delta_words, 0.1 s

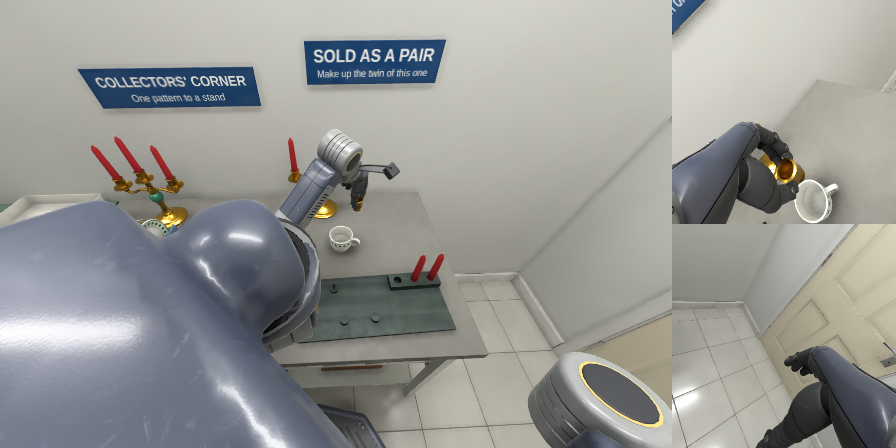R 494 472 -151, 0 100 0, 82 0 57, 96, tips 15 -12 123, 21 106 124, 4 106 125, -13 107 122, -28 104 102. L 59 449 523, 0 100 0, -32 0 -95, 22, tips 15 -28 124, 24 -66 125, 6 -64 125, -10 -42 56, -22 -42 51. Base. Head 55 46. Camera 664, 0 72 69, 100 0 0

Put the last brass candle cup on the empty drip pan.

R right 0 tipaway 0 L left 2 up 5 away 28 ccw 9 close 15t501490497i499506499m500505498r500500500l500500500
